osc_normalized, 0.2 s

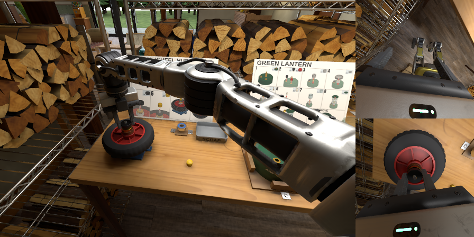R 589 -40 128, 0 0 -100, 6 -100 0, 36. L 257 225 311, 0 0 -100, 0 -100 0, 110. Base. Head -24 37. Camera 119 -35 474, 73 -32 -60, -40 -91 0

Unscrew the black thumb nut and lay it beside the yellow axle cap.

[-0.001, -0.002, 0.001, -0.004, 0.005, 0.104, 1.00, 0.000, 0.000, 0.000, 0.000, 0.000, 0.000, -1.00, 0.000, 0.000, 0.000, 0.000, 0.000]
